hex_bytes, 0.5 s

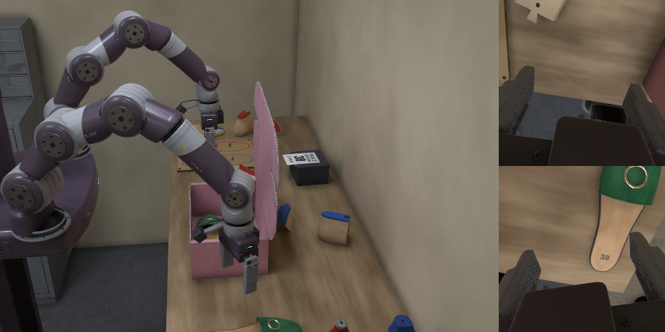R -22 808 987, 0 100 1, 50 0 -86, 94. L -125 778 1595, 0 100 0, 12 0 -99, 94. Base. Camera 949, 0 47 88, 100 0 0

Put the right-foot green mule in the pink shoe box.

7B8A62A508017FDB64000800800800800800800014800800800
